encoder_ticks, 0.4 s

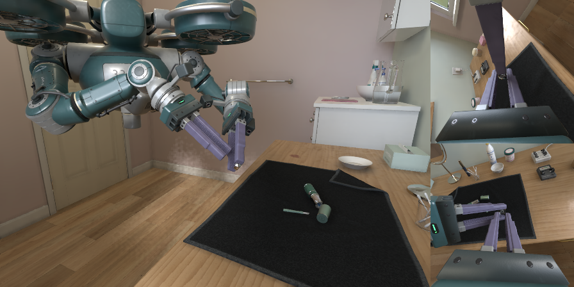R joints 57 -3 -62 89 -149 68 47, 414 168 162, 51 59 -63, 56 -78 -28, 13. L joints 10 41 -6 124 -135 65 -57, 429 192 142, 75 -35 -57, -65 -21 -73, 20. Torso joints 480. Camera 829 5 291, -91 33 -25, 33 94 0
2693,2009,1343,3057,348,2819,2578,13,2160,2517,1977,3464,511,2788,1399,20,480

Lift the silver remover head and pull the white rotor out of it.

2694,1993,1339,3014,347,2793,2567,13,2160,2517,1978,3464,511,2788,1399,14,480
